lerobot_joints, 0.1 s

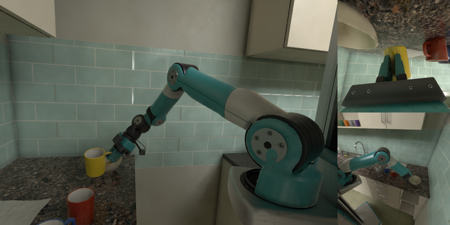R joints 47 63 79 -45 21 -71, 741 -387 121, 56 36 -74, -69 71 -18, 11. Torso joints 849. Camera 411 267 440, 14 -98 -16, -99 -15 5
{"j1.pos": 47.1, "j2.pos": 63.3, "j3.pos": 78.5, "j4.pos": -45.3, "j5.pos": 21.4, "j6.pos": -71.4, "grip.pos": 11, "t1.pos": 849.3}

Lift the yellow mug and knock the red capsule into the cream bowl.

{"j1.pos": 47.5, "j2.pos": 60.3, "j3.pos": 77.6, "j4.pos": -41.1, "j5.pos": 19.2, "j6.pos": -76.8, "grip.pos": 0, "t1.pos": 849.3}
